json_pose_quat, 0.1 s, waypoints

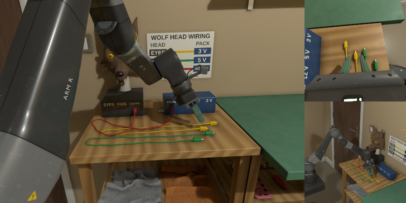R 543 -394 57, 0 -50 -87, -100 0 0, 28. Camera -75 -206 347, 94 -3 -34, -4 -100 -3
{"arm": {"position": [0.543, -0.394, 0.057], "rotation": [0.182, 0.685, -0.682, 0.182], "gripper": 0.028}}

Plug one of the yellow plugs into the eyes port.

{"arm": {"position": [0.543, -0.394, 0.050], "rotation": [0.182, 0.685, -0.681, 0.182]}}
